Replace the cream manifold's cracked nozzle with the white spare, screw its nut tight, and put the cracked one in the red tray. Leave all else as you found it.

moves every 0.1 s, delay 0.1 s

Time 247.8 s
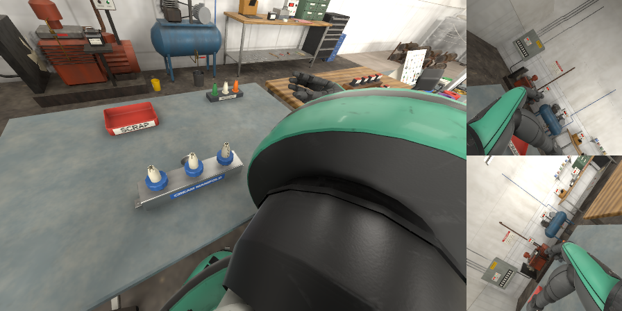C549 R545538339402494520520505598096t515488623i521606624m504606625r487607622l472604602e545604268 L419525292527482595596503473096t515512623i521394624m504394625r487393622l472396602e442599184 E447544

hold
B499498498
B497492493
B494483486
B490474480
B487467474
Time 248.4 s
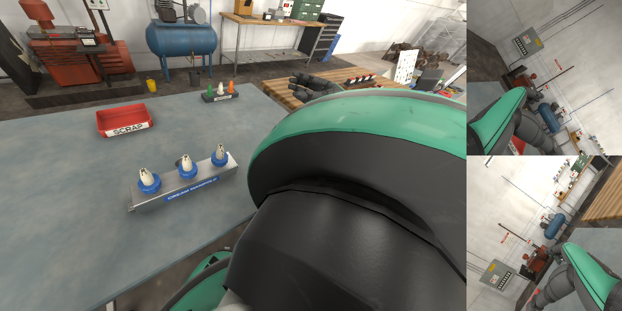C549 R545537339402494520520505598096t515488623i521606624m504606625r487607622l472604602e545604269 L419526292527482595596503473096t515512623i521394624m504394625r487393622l472396602e442599183 E447544

B484461469
B483457464
B481454462
B481454462
B482455464
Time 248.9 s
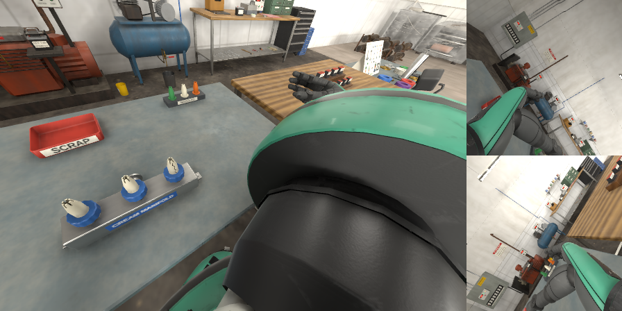C549 R545537339402494520520505598096t515488623i521606624m504606625r487607622l472604602e543604267 L419525292527482595596503473096t515512623i521394624m504394625r487393622l472396602e440599182 E447544

B483458466
B485462469
B487468474
B491476481
B494485488
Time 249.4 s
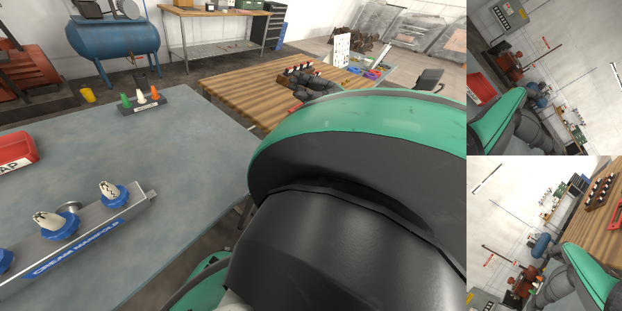C549 R545538339402494520520505598096t515488623i521606624m504606625r487607622l472604602e543604267 L419525292527482595596503473096t515512623i521394624m504394625r487393622l472396602e441599183 E447544

hold
hold
hold
hold
hold
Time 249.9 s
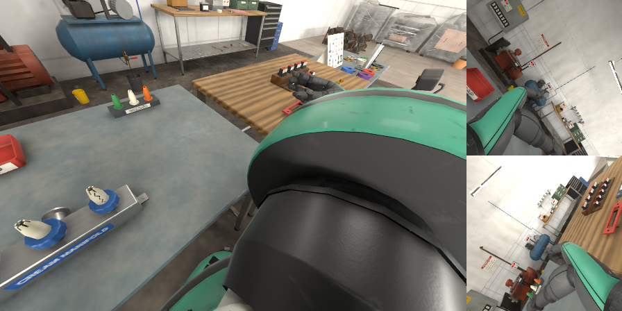C549 R545537339402494520520505598096t515488623i521606624m504606625r487607622l472604602e546604269 L419526292527482595596503473096t515512623i521394624m504394625r487393622l472396602e443599184 E447544

hold
hold
hold
hold
hold
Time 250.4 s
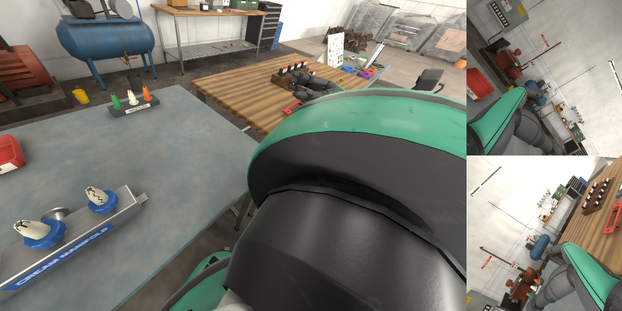C549 R545537339402494520520505598096t515488623i521606624m504606625r487607622l472604602e545604269 L419525292527482595596503473096t515512623i521394624m504394625r487393622l472396602e442599184 E447544

hold
E509499
E531495
E564491
E599485
E628482
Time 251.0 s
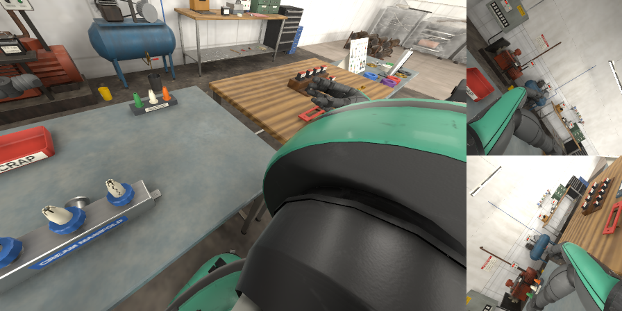C549 R561538332406494534533505594096t515488623i521606624m504606625r487607622l472604602e551604262 L429526302540482590592503460096t515512623i521394624m504394625r487393622l472396602e437599193 E455543

E645479
E648479
E637480
E614483
E579488
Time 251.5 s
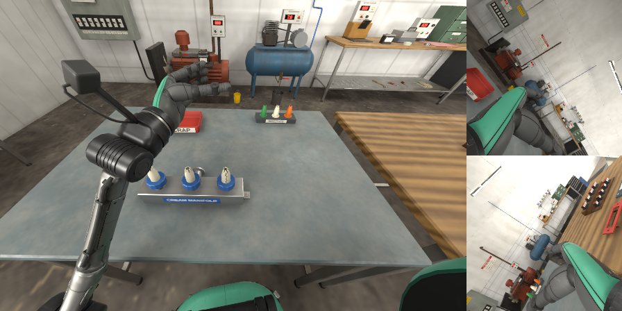C546 R616539266450494587586505550096t515488623i521606624m504606625r487607622l472604602e564606220 L497527330589482543544503410096t515512623i521394624m504394625r487393622l472396602e432601241 E495537

hold
hold
hold
hold
hold
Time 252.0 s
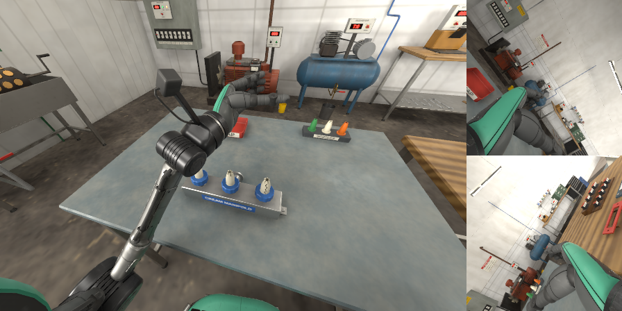C544 R623540241469494595595505531096t515488623i521606624m504606625r487607622l472604602e562607206 L520528328596482523524503403096t515512623i521394624m504394625r487393622l472396602e437602255 E507535

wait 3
Ri501500500r500492501l500499501
Ri502500500m501500500r500462496l502480507
Rm502500500r502437471l505448498
Ri502500500m502500500r502445450l507437472
Rr502472451l505457452
Rr501495472l503484462
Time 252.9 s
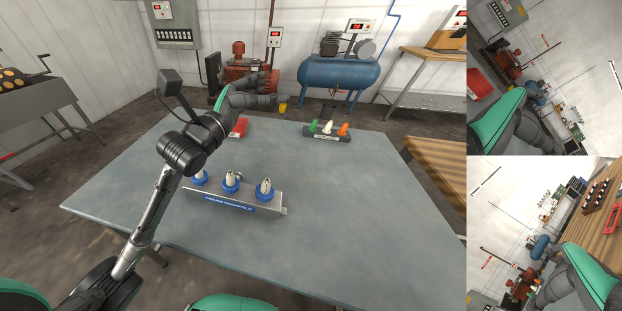C544 R623540241469494595595505531096t515488623i523605624m506606625r489545596l476554601e562607206 L520528328596482523524503403096t515512623i521394624m504394625r487393622l472396602e437602255 E507535

Rl500501482
Rr500501497l500501495
Rr500500498l500501497
Li501500500r500508501l500501501
Li502500500m501500500r500538496l502520507
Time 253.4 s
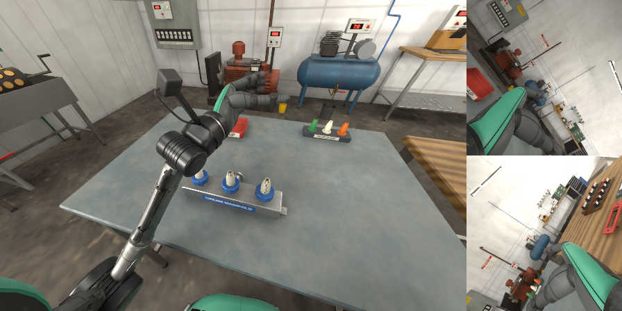C544 R623540241469494595595505531096t515488623i524605624m506606625r490541567l478539561e562607206 L520528328596482523524503403096t515512623i521394624m504394625r487393622l472396602e437602255 E507535

Lm502500500r502563471l505552499
Li502500500r502555450l507563472
Lr503528451l505543452
hold
Ll501501483
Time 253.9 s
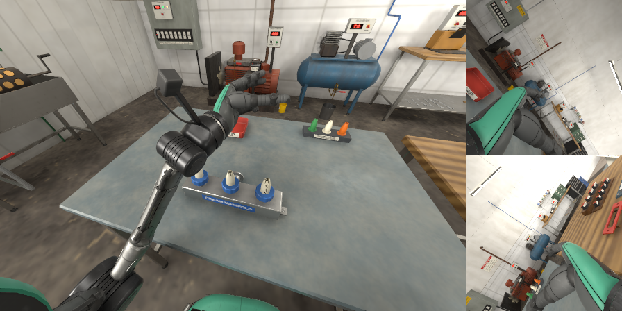C544 R623540241469494595595505531096t515488623i524605624m506606625r490540566l478539560e562607206 L520528328596482523524503403096t515512623i524395624m506394625r490460572l479462571e437602255 E507535

Lr500500497l501500498
R500501503499499499500t500505501i500492501m500494500 L499502501500500502500r500500498l501500498
R501502508498497497500t500511501i500486501m500489500 L497506504501500505500l500499497
R502504515497494494500t500511501i500486501m500488500 L495511507502500509500
R504505522496491492500t500513500i500495500m500488500 L493517510502501513500
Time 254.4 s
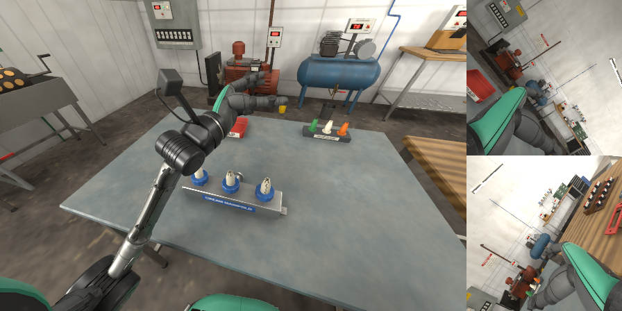C544 R623541244467496594594503534086t515495624i524594626m506599625r490540566l478539560e562607206 L519530329596486523524505403096t515512623i524395624m506394625r490460566l479461560e436601256 E507535

R503506527495489491500t500505500i500496500m500495500 L491521512502501516500
R502506531494487489500t500505500m500495500 L490523514503501519500
R497505533493487488500t500510500i500494500m500495500r500500499l501500498 L489522514503501520500
R492502535493488488500t500502500i500499500m500498500r501500500l501500499 L488521513503502519500
R485499536492488488500r501500500 L486519512504503519500e465473512
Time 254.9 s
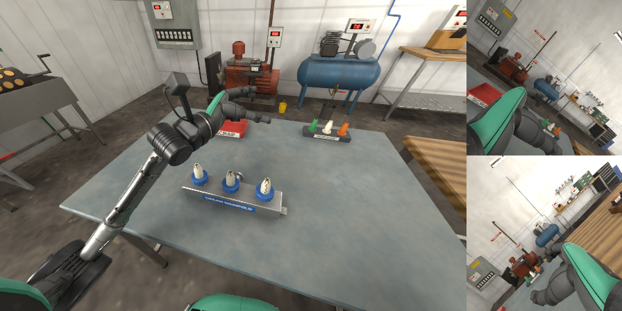C544 R622545258448513585584491553064t515508624i524587626m506588625r490540566l479539559e571606206 L515541335597514522519516403096t515512623i524395624m506394625r490460566l479461560e420594261 E507535

R478495537492488487500r500500501 L484517511504504519500e465470512
R472492538492489487500 L483514511504505519500e467468510
R468490540492489487500r499500500 L482512510504505519500e470468508
R466489540492489487500 L480510509505506518500
R465490540492489487500e533487508 L479508507505507518500
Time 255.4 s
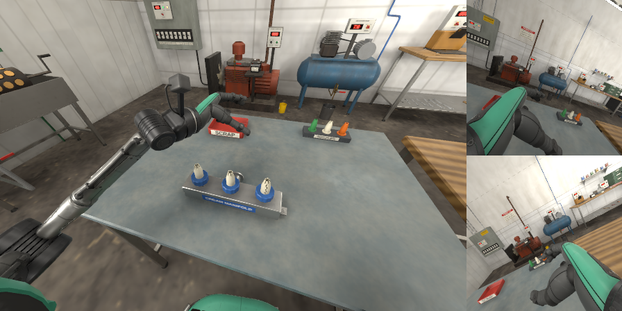C544 R609543277437537569568483571068t515505624i524588626m506589625r490540566l479539559e582603206 L506551340588544517505527404096t515512623i524395624m506394625r490460566l479461560e404580266 E507535

R465489540493489487500 L478505506506508517500
R464489540493489487500 L477502505506508517500
R464490539492489487500 L475501505506509516500
R464490537492489487500 L475499503507510516500
R463492534493490486500 L474498502507510515500
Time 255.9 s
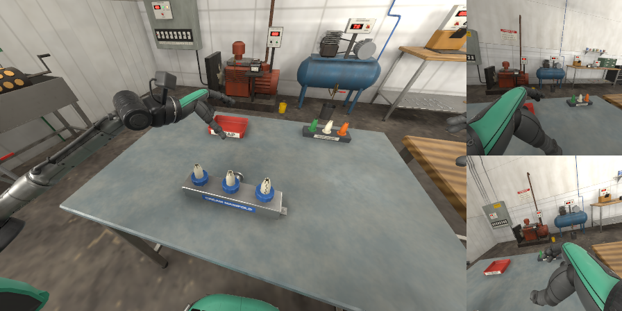C544 R591539296436560549547480586068t515505624i524588626m506589625r490540566l479539559e601593212 L494553343574567511482535408096t515512623i524395624m506394625r490460566l479461560e393564267 E507535

R461495530493490486500 L474498501508511514500
R460499525493490486500 L474498501508512513500
R459502521493491486500 L473498500509513512500
R457505516494491486500e525451519 L473498498509513512500
R456508512494491486500e519452522 L473499497510513511500
